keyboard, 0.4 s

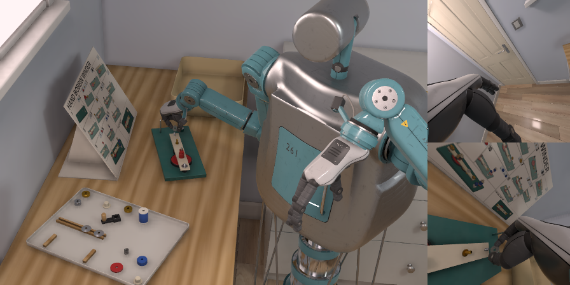R -80 1119 1781, 16 95 27, -85 0 53, 7, tips 15 31 124, 15 62 125, 6 45 62. L 215 684 839, 0 100 0, 76 0 65, 96, tips 15 12 123, 21 -106 124, 4 -106 125. Base. Camera 1188, 3 55 83, 100 -5 0

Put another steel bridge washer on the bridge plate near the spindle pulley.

R> r1 w1 k13 j8 x7
